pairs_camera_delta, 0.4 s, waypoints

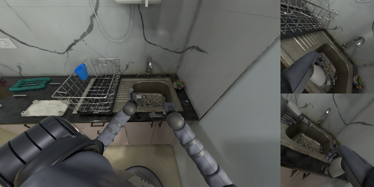R 167 128 632, 5 51 86, 19 -85 49, 24, tips 15 28 124, 21 66 125, 4 67 125, -12 67 122, -28 69 109. L 21 10 712, 76 -18 62, 64 25 -72, 35, tips 15 -12 125, 15 -82 126, 6 -44 74, -10 -40 66, -22 -39 60. Base. Head 30 46. Camera 844, 0 -70 -72

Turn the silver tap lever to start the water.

R: position x=+0 y=+1 z=-1 rotation rx=+0.0 ry=+0.1 rz=+0.2 grip=+1 thumb thumb_x=+0 thumb_y=+0 thumb_z=+0 index index_x=+0 index_y=+0 index_z=+0 middle middle_x=+0 middle_y=+0 middle_z=+0 little little_x=+0 little_y=+1 little_z=+0 | L: position x=+0 y=+0 z=-1 rotation rx=+0.1 ry=+0.0 rz=+0.0 thumb thumb_x=+0 thumb_y=+0 thumb_z=+0 index index_x=+0 index_y=+0 index_z=+0 middle middle_x=+0 middle_y=+0 middle_z=+0 ring ring_x=+0 ring_y=+0 ring_z=+0 little little_x=+0 little_y=+0 little_z=+0 | base forward=+53 left=+2 turn_left=+4.6 | head pan=-0.1 tilt=+0.0
